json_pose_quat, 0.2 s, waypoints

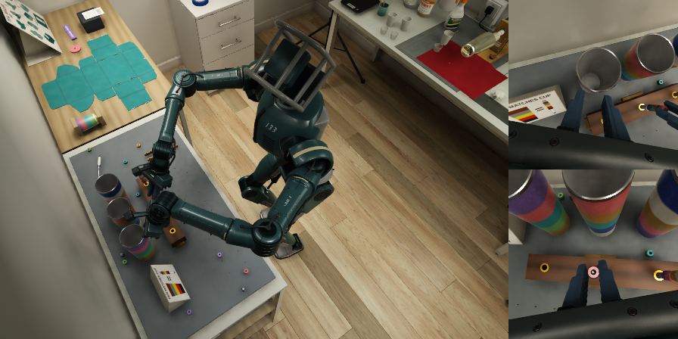R 587 52 152, 43 25 -87, 50 -87 0, 17. L 616 226 234, 48 -14 -87, -25 -97 1, 26. Base. Camera 408 753 1287, -17 -51 -84, -95 32 -1
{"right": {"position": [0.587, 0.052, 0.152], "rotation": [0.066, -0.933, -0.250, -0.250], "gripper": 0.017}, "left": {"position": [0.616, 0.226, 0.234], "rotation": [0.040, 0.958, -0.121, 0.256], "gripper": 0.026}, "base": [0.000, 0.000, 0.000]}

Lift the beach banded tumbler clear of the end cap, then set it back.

{"right": {"position": [0.586, 0.053, 0.148], "rotation": [0.066, -0.933, -0.249, -0.250], "gripper": 0.032}}
